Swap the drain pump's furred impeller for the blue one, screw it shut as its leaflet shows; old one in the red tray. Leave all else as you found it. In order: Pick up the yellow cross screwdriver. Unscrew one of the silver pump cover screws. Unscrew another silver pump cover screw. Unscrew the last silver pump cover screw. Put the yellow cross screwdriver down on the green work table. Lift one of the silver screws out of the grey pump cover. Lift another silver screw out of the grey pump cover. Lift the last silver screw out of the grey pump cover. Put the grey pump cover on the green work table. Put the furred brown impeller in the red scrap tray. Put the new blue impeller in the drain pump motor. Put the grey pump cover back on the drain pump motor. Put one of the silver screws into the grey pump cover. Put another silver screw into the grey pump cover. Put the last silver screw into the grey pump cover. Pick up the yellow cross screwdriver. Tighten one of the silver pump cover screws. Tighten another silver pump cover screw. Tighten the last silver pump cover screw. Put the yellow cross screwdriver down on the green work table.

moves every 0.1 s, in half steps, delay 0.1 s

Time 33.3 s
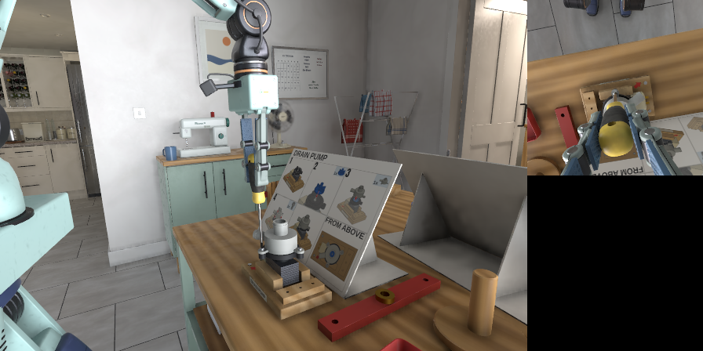C511 R496531391500600500439500579030e426417361

R506502496500378500500e514504478
R506502498500380500500
R504502498500380498500
R504502500500380498500
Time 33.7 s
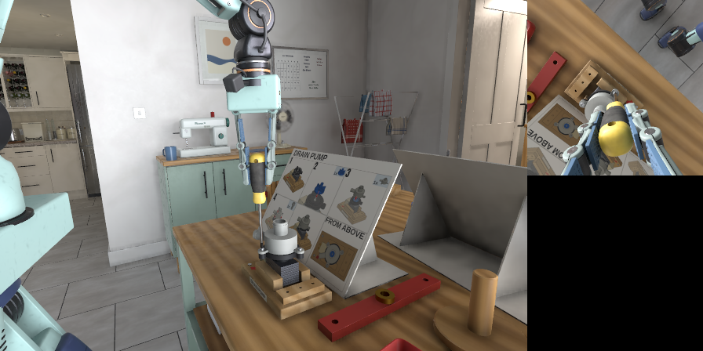C511 R497531391500600500400500502030e428418357

R506502502500378500500
R506502502500380500500
R504502502500382500500
R502502504500380500500
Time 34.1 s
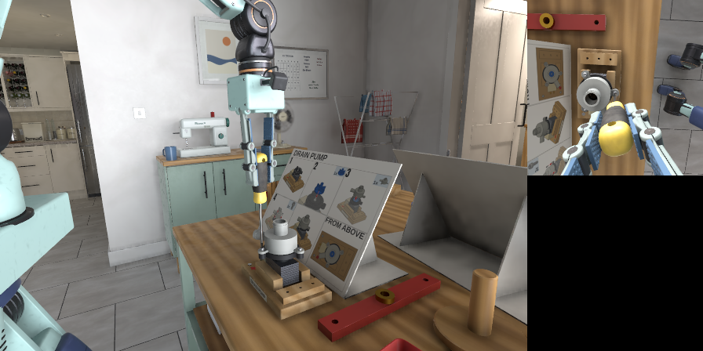C511 R498530391500600500437500422030e430419354

R502502504500382500500
R500502504500382500500
R500502504500388500500
R500502502500430500500
